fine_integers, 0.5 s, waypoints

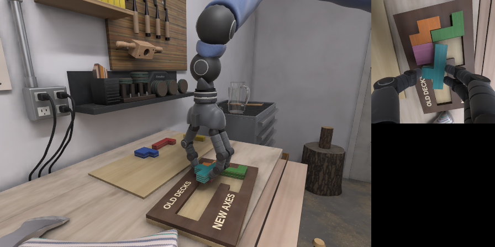R 660 14 79, 0 0 -100, -98 21 0, 50, tips 0 -37 177, 15 35 178, -15 35 178. Camera 456 491 329, 47 -85 -24, -88 -48 -2
66012,1423,7867,19681,-24449,-15,4962,0,-3665,17656,1517,3547,17811,-1517,3547,17777

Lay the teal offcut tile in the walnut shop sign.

64571,1237,7234,22476,-21896,-74,3474,0,-2072,17257,1517,2279,17524,-1517,2390,17493
